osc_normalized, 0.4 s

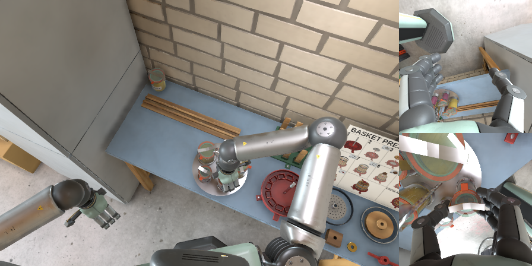R 412 -169 104, 0 0 -100, -97 -24 0, 58, tips 0 -36 145, 23 29 146, 0 39 147, -23 29 146. L 353 290 244, -1 0 -100, 83 55 -1, 94, tips 0 57 145, 23 -54 147, 0 -55 147, -23 -54 147. Base. Camera 105 -20 1291, 41 -7 -91, -19 -98 -1

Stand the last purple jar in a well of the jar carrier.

[-0.001, -0.002, -0.103, -0.003, 0.005, 0.000, 0.32, 0.000, 0.000, 0.000, 0.000, 0.000, 0.000, 0.000, 0.000, 0.000, 0.000, 0.000, 0.000, -0.001, 0.000, 0.000, 0.000, 0.000, 0.000, -0.49, 0.000, 0.000, 0.000, 0.000, 0.000, 0.000, 0.000, 0.000, 0.000, 0.000, 0.000, 0.000, 0.000, 0.000, 0.000]
